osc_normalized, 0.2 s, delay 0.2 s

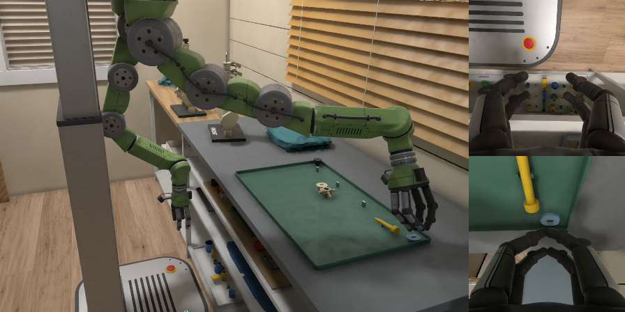R 618 -596 804, -1 -53 -85, 100 -1 0, 0, tips 18 -8 146, 18 5 146, -18 7 146, -18 -6 146. L 207 188 431, 0 0 -100, 0 100 0, 59, tips 18 38 146, 18 -38 147, -18 -38 146, -18 38 147. Base. Camera -92 -1198 1320, 33 86 -39, 94 -35 2

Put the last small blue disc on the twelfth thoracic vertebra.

[-0.004, 0.002, -0.028, 0.000, 0.000, 0.000, 0.99, 0.000, 0.000, 0.000, 0.000, 0.000, 0.000, 0.000, 0.000, 0.000, 0.000, 0.000, 0.000, 0.000, 0.000, 0.000, 0.000, 0.000, 0.000, 0.06, 0.000, 0.000, 0.000, 0.000, 0.000, 0.000, 0.000, 0.000, 0.000, 0.000, 0.000, 0.000, 0.000, 0.000, 0.000]
